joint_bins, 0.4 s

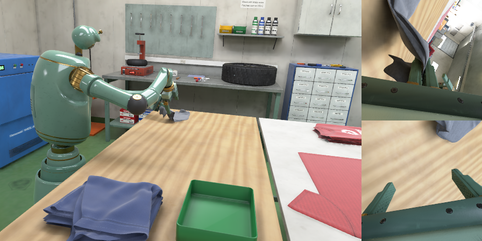R joints 75 53 -48 107 106 -99 -55, 583 -239 160, 40 33 -86, 65 56 52, 110. L joints 64 21 -58 76 115 -40 63, 637 -39 81, 31 -91 -27, 39 -14 91, 4. Torso joints 231. Base. Camera -97 -1660 525, 44 85 -28, 89 -45 5

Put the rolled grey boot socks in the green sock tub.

128 128 128 128 128 128 128 255 129 129 125 135 91 145 113 0 128 128 128 128
